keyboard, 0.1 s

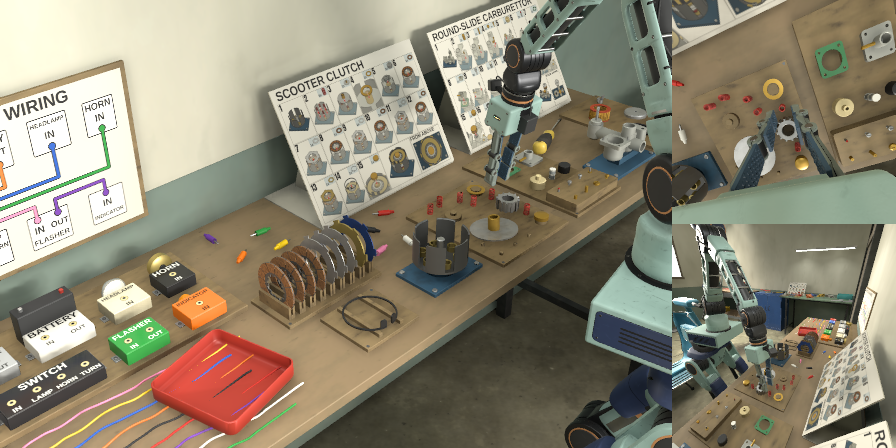R 321 881 1598, -11 98 14, 79 0 61, 28. Base. Camera 1778, -1 53 85, 100 2 0

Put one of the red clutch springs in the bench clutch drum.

> f3
